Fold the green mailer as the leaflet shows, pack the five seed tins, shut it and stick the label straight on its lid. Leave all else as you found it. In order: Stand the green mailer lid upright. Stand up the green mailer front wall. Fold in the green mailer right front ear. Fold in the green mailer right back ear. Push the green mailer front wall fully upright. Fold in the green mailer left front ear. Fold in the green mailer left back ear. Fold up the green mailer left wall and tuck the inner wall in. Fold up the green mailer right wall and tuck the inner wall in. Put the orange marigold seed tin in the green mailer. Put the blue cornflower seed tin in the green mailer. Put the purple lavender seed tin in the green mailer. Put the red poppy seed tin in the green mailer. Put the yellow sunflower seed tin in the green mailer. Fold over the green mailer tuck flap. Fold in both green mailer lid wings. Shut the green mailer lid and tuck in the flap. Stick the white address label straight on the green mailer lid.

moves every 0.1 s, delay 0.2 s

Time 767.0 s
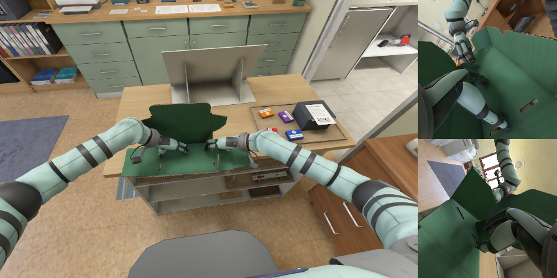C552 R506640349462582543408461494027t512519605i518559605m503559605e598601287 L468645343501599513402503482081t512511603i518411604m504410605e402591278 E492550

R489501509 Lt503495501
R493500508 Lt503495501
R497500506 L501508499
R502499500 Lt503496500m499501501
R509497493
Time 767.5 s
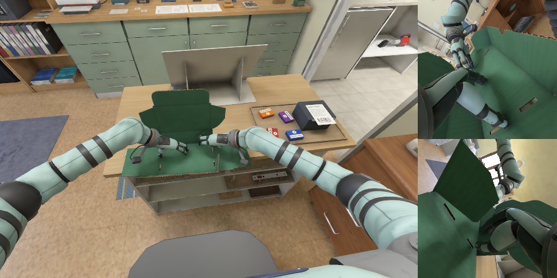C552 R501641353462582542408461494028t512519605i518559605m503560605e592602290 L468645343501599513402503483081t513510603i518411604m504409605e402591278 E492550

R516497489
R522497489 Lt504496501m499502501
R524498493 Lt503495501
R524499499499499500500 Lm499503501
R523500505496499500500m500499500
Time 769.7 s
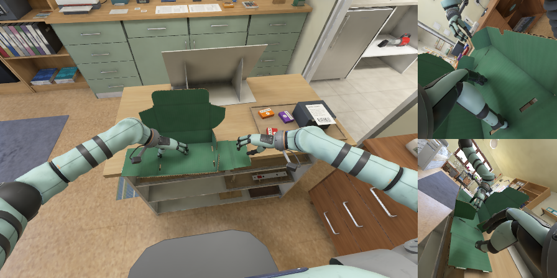C552 R534630338458590514415456528028t512519605i518559605m503559606e620586275 L468645343501599513402503483081t513511602i518411604m503409605e402591278 E492550

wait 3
R494491493499504496500t501499500i500501501m500501500
R488484485497508493500t501493500i500507501m500507500 Lm499507502
R485480481496509493500t500488500i500512500m500512500
R483479480496509493500t500484500i500516500m500516500
R481482482496509492500t500482500i500518500m500518500
R478486485497510493500t500483499i500517499m500518499
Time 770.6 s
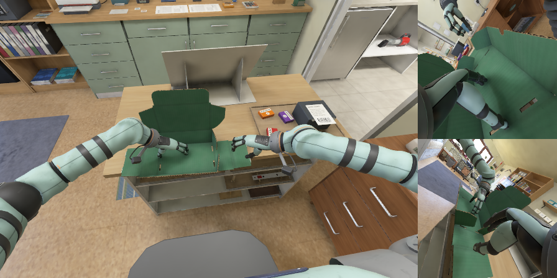C552 R528622330470594514415467540049t513509605i518571606m503571606e623576280 L468645343501599513402503483081t513511602i518411604m503410605e402591278 E492550

R474490487497510495500t500487498i500512498m500513499
R472495490497508496500
R471497491497507497500t500496499m500503500
R470498490497507497500
R470499490498507496500 Lt504494501m500508502
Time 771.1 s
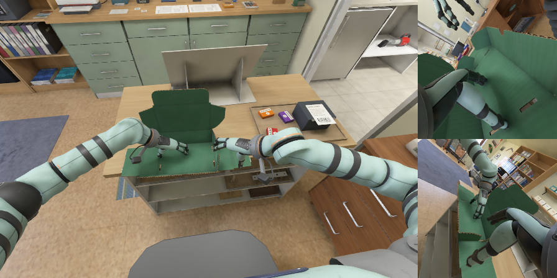C552 R514618323482598512420478556081t512490603i518589604m503589605e611589286 L468645343501599513402503483081t513511602i518411604m503410605e402591278 E492550

R471501491498507496500
R473506493497506496500
R478513495497505496500
R487520499497503497500 Lm500508502
R495525502498501498500 Lm499509502
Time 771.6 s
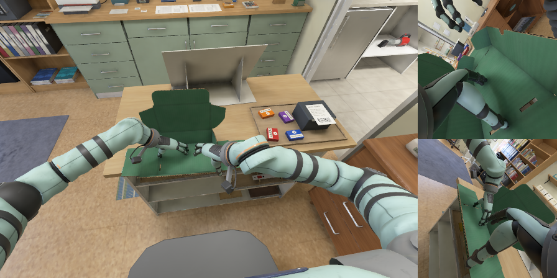C552 R499622319491599509426487566081t513489603i518589604m503590605e592600292 L468645343501599513402503483081t513511602i518411604m504409605e403591278 E492550

R499524503498500499500 Lm499509503
R500520505498500498500
R499515512496500496500
R498511519494500493500
R498509519493500493500
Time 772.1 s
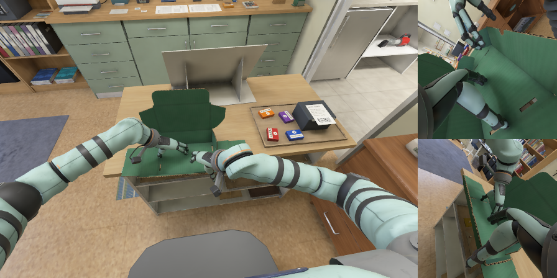C552 R497634322496600504426495567081t513489603i518589604m503590605e589603292 L468645343501599513402504483081t513511602i518411604m503409606e402591278 E492550

R499507515494500493500
R500507512494500493500 Lm500510502
R500509510494500494500t498504502
R500508507494500494500t498505502
R500507504494500494500
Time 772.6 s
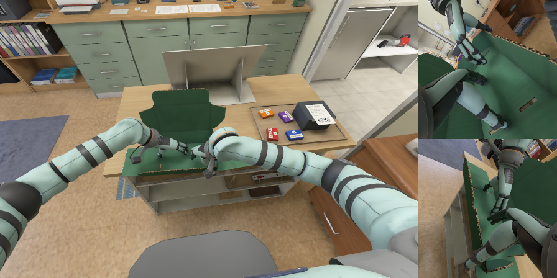C552 R497639329510599491427513567081t514487603i518589604m503590605e581599300 L468645343501599513402504483081t513511602i518411604m503410606e402591278 E492550

R500508502496500496500
R500508501498500498500t499503501 Lm500510501
hold
R502505500
R502505500
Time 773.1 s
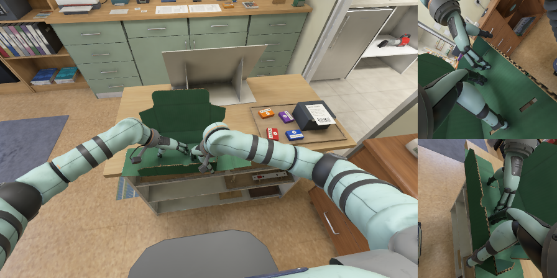C552 R496641330516598486428521566081t512490603i518589604m503589605e578598302 L468645343501599513402503483081t512511602i518411604m503410605e402591278 E492550

Rt500501500m500501501 Lm500511502
hold
Rt501500500m500502501
Rt500499500
Rt500499500 Lt505494502i500499500
R502505500t500499500 Lt502490504i500508502m500509501
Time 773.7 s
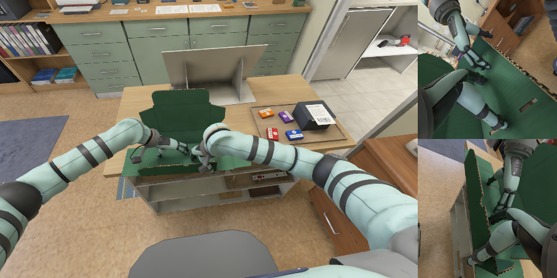C552 R496641330515598487428520566081t513490603i518589604m503589605e578598302 L468645343501599513402503483081t512511602i518411604m503410605e402591278 E492550

R502508500 Lt501491503i500514502m500511501
R502510500m501502501 L499503499t501492503i500515501m501514501
R502510499t499500500 L496485498t501494502i500515501
Rm500503502 L491466495499499499500i500514500m501512500
R502509498 L479459486499497491500i500512500m500512500
Rt499501500m500504501 L467463477498495482500i500512500m500512500
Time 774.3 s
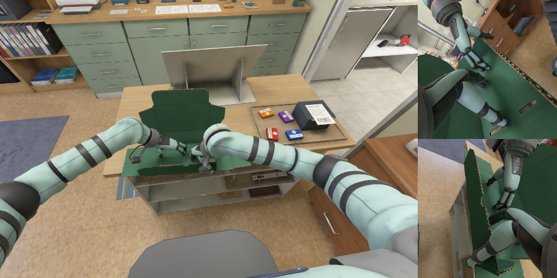C552 R496642330514598488428519567081t513489603i518589604m504588605e578598301 L467640342501599512402503482069t513506604i518426605m504423606e398587277 E492550

Rm500505501 L460468471497494479500i500505500m500512500e462500450
L460473466497494480500i500505500m500506500
L465484459498496487500t500499500i500501500m500500499
Rm501505501 L473498456498498494500t500486502i500509499m500502499
Rm501506501 L481517461t500498500i500502500m500503500
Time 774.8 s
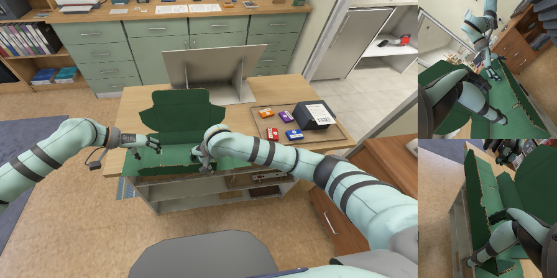C552 R496641330514598488428518567081t513490603i518589604m503588605e579598301 L450622327529595512409531472055t513506605i518438605m504438605e379585251 E492550

L486532471499501499500t500495499
Rm501506501 L492537485t500494499
L497534501t500492499
Rt500501500 L499523522t500489500
L501513536t500488500
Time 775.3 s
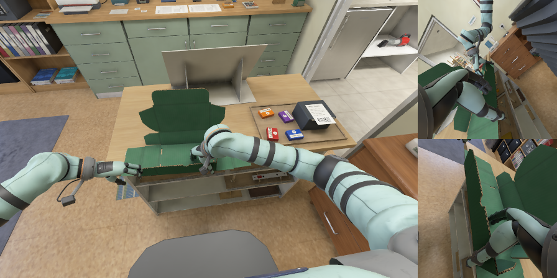C552 R496641330514598488428518567081t513490603i518589604m503589605e579599301 L441635311533594511411534471042t513496605i518441605m504441605e379590238 E492550

Rt500502500m502506501 L506505536t500494499i500503499m500501499
Rt500499500 L511500529t501484497i500510497m500505498
L517499522t502476493i500516495m500508497
Rm501507500 L521499517
L524499510t499507502i500490503m499494502
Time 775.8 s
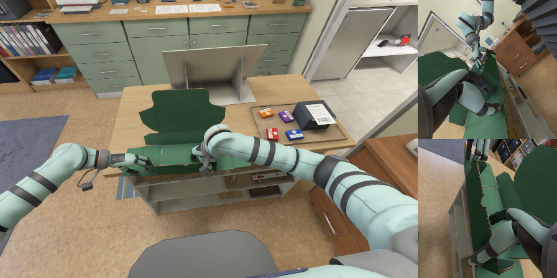C552 R496641330514598488428518567081t513490603i518589604m504588606e579598301 L444641327533594510410534472020t514479603i518447603m504444604e387595252 E492550

Rm501508499 L525499503m499490503
L523499497m499489503
L520499494i500494501m500497501
L514499493i500496500
L508499494m500502500
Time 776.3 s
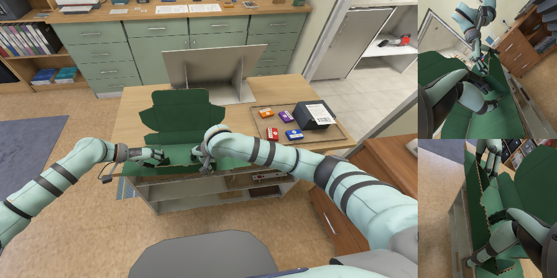C552 R496641330514598488428518567081t513489603i518589604m503589605e578599301 L457640329532594510410534472027t513480604i518442605m503439605e390597256 E492550

Rt499501500 L504500497
L501500500
L495500505
L488499509
L481499510
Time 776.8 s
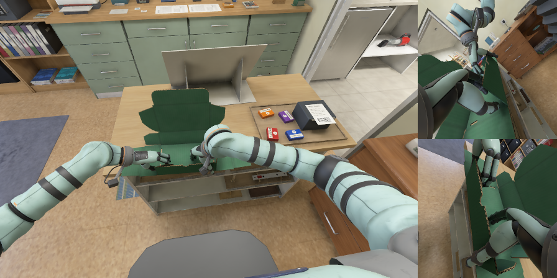C552 R496641330514598488428518567081t513490603i518589604m503590605e578599301 L460640327532594510410534471029t513481604i517439605m503440606e390597256 E492550

Rm501508500 L476499507i501501500
L475500501
Rt499501499 L473499501i500502500
L464496513
Rt500502500 L455494527
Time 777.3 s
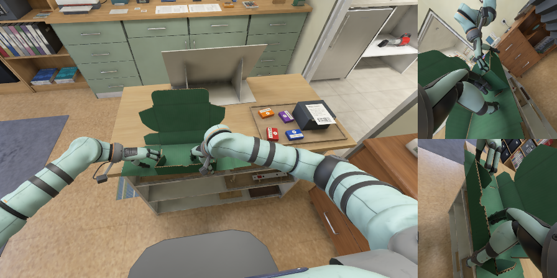C552 R496641330514598488428518567081t513490603i518589604m503589605e578599301 L448640330532594510410534472029t513481604i518439605m503440606e388595254 E492550

Rt500503501 L453497537
Rt500504501 L460500544499500502500
Rt500504501 L485502552498501508500
L509503553497503513500
Rm502508500 L526504537497502511500
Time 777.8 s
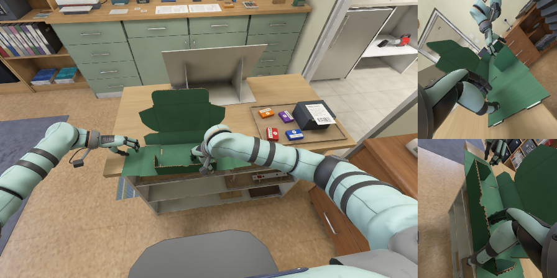C552 R496641330514598488428518567081t513493603i518589604m503589605e579599301 L427639347531595509410533472028t513481604i518441605m503440606e395589273 E492550

L530504519
Rm501509500 L519502507
Li500494501
Li500494501
L501500501i500493501
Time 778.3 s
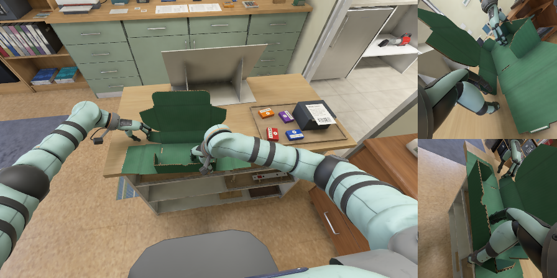C552 R496641330514598488428518567081t513495603i518589604m503591605e578599301 L436641360521598505406521473026t513481604i518444605m503440606e406586285 E492550

Rm503507500 Lm501500499
Li500493501
Rm503506500 Li500492501
Li500492501m501501500
L499500501i500491501
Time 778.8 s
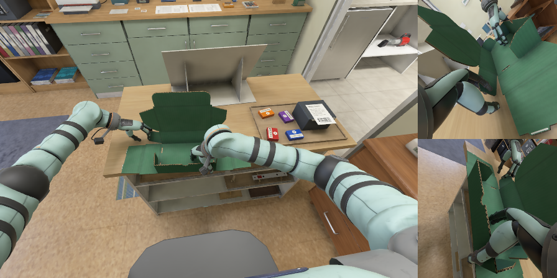C552 R496641330514598488428518567081t513495604i518589604m503591605e579599301 L436641360520598506406521473027t513481604i518443605m503440605e406586285 E492550

Rm504506500 L492500500
L485500500
L481500501m500504499
Rm503504501 L480500503500497500500i498498500m500506499
L485499507501488498500i498500500
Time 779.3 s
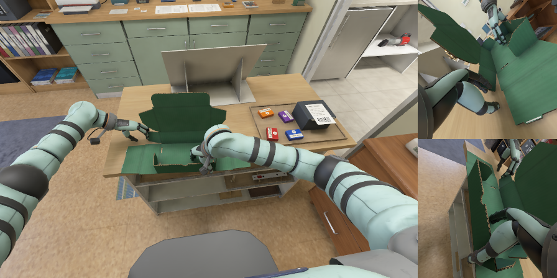C552 R496641330514598488428518567081t513495604i518589604m504592605e578599301 L431641360520598506406521473032t513481604i519435606m504438606e405585285 E492550

L496498509501484497500i499503500m500501500e486504487
Rm503504500 L509499507501489498500i500505499m500499500
L518500503i500505499
L522500500i500503500
Rm503504501 L519499498
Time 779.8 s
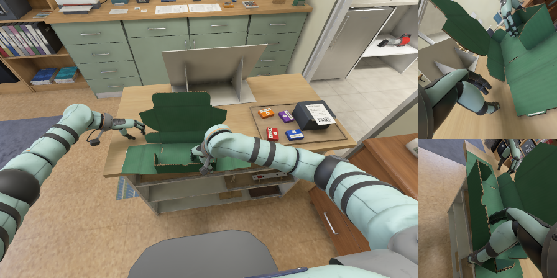C552 R496641330514598488428518567081t513495603i518589604m504591605e579599301 L431641363522597510413524458029t513481604i517439605m504441605e403586282 E492550

L510499499
hold
hold
Rm502503501
hold
hold
